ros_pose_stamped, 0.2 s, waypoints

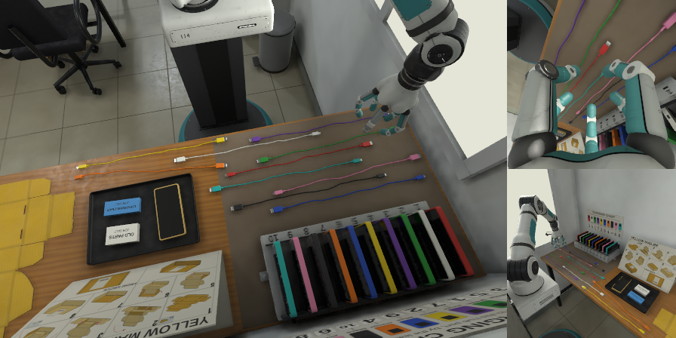R 506 433 976, 0 -13 -99, 95 -31 4, 67, tips 0 -41 147, 39 -13 147, 25 33 147, -24 33 146, -40 -13 147. Base. Camera 843 25 1599, -38 6 -92, 20 98 -2
pose: {position: {x: 0.5061, y: 0.4326, z: 0.9755}, orientation: {x: 0.808, y: 0.585, z: -0.036, w: 0.052}}
gripper: {position: 0.0666}
thumb: {thumb_x: 0.0000, thumb_y: -0.0414, thumb_z: 0.1468}
index: {index_x: 0.0392, index_y: -0.0133, index_z: 0.1466}
middle: {middle_x: 0.0245, middle_y: 0.0333, middle_z: 0.1469}
ring: {ring_x: -0.0243, ring_y: 0.0333, ring_z: 0.1464}
little: {little_x: -0.0403, little_y: -0.0126, little_z: 0.1466}
base: {forward: 0.0000, left: 0.0000, turn_left: 0.000}

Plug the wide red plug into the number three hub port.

pose: {position: {x: 0.5059, y: 0.4329, z: 0.9552}, orientation: {x: 0.808, y: 0.585, z: -0.036, w: 0.052}}
gripper: {position: 0.0668}
thumb: {thumb_x: 0.0000, thumb_y: -0.0408, thumb_z: 0.1473}
index: {index_x: 0.0396, index_y: -0.0128, index_z: 0.1465}
middle: {middle_x: 0.0251, middle_y: 0.0341, middle_z: 0.1469}
ring: {ring_x: -0.0243, ring_y: 0.0334, ring_z: 0.1464}
little: {little_x: -0.0399, little_y: -0.0126, little_z: 0.1465}
base: {forward: -0.0002, left: -0.0003, turn_left: 0.000}
